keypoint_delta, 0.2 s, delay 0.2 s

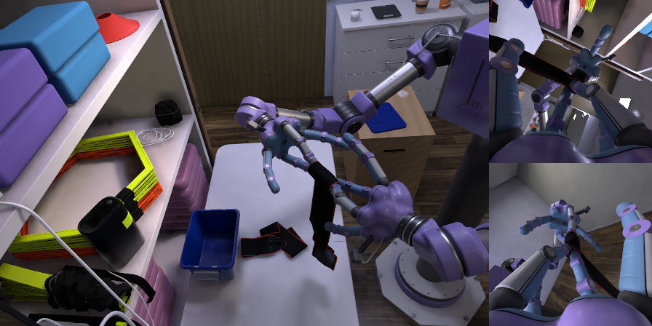R 81 590 573, 54 7 -84, -6 100 4, 0, tips 0 -11 182, 115 0 177, 3 6 182, -115 0 177. L 134 601 510, -53 21 82, -82 -37 -44, 0, tips 0 11 182, 116 0 177, 0 -8 183, -116 0 177. Camera 1140, -10 69 71, 99 15 0

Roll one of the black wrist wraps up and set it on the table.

R500500500t500514493i501500500m498484492r499500500 L500494501500507499501494503t500485492i500500500m500519491r500500500
